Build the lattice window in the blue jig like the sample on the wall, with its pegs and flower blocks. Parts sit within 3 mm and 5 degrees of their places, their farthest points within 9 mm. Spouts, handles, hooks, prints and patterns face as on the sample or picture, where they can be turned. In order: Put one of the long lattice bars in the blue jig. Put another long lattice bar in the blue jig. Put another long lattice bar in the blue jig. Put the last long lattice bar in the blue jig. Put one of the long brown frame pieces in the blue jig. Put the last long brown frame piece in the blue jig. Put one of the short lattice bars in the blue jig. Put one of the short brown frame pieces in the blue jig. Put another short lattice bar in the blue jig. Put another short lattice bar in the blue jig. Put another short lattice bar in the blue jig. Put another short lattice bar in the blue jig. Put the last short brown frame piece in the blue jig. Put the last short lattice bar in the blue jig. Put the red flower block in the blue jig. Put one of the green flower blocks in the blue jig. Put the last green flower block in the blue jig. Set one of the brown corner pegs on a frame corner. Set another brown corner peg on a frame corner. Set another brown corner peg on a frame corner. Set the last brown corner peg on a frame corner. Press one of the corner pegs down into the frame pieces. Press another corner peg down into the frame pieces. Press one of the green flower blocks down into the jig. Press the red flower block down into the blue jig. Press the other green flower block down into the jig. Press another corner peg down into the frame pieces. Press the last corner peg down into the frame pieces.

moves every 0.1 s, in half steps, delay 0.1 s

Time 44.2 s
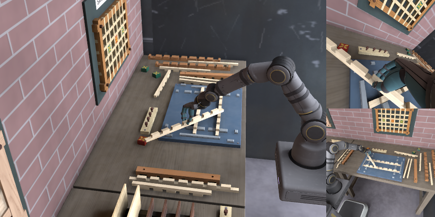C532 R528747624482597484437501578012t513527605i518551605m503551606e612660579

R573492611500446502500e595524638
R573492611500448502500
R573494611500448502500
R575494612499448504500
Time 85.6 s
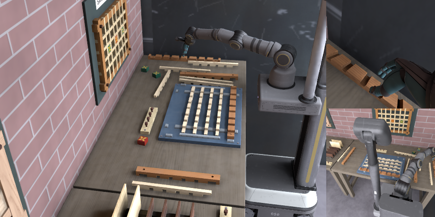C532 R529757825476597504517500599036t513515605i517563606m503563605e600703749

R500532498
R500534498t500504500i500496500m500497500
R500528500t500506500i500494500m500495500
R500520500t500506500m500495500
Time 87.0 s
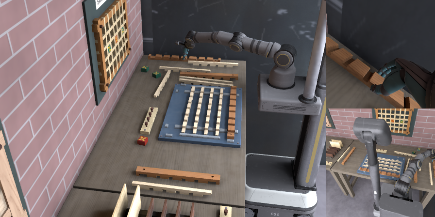C532 R530762825476597504517500599028t513519605i518559606m503560605e600705748

R499428498
R498416491502498500500
R499416479502494500500
R496436460500488500500
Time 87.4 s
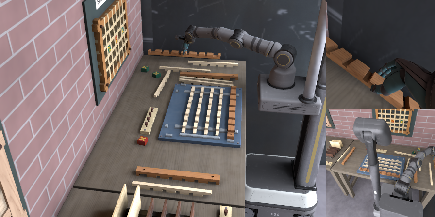C532 R529751824476597504516500599028t513519605i518559606m503560605e600698746

R493460436500482500500
R490482409500474500500
R488494385500466500500
R487498371500462500500
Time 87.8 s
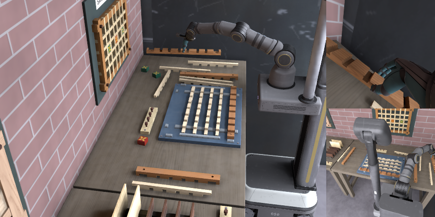C532 R528746812475597501504499600028t513519605i518559606m503560605e601685736

R486500360498458500500
R485502356498456500500
R485502354498456500500
R485502354500456500500
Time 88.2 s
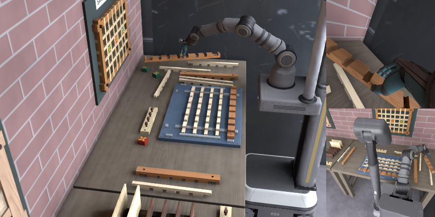C532 R526746789475597495480500598028t513519605i518559606m503560605e605673724

R485500356500456500500
R483500355500456498500
R483500355500456498500
R483500355500456500500
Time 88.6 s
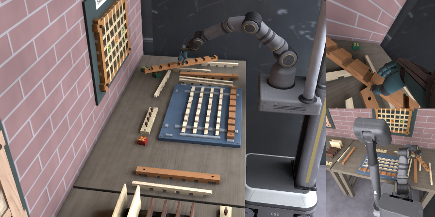C532 R523746766477597490458499591028t513519605i518559606m503560605e610667716

R483500355498456500500
R483500355498456500500
R483500355498456500500
R483500355500456500500t502506499
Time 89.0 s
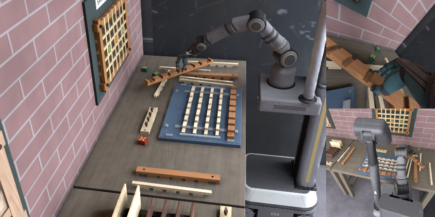C532 R521746743481597485437500578028t513519605i518559606m503560605e614663711

R483500355500456500500
R483502353500456500500
R483500355500456500500
R483498355500456500500
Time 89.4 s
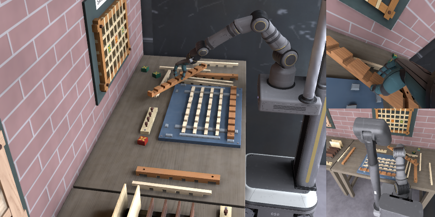C532 R519746720485597481421499561028t514519605i518559606m503560605e616663707

R483498355500456500500
R483500355498456500500
R482500357498458500500
R483500362498460500500
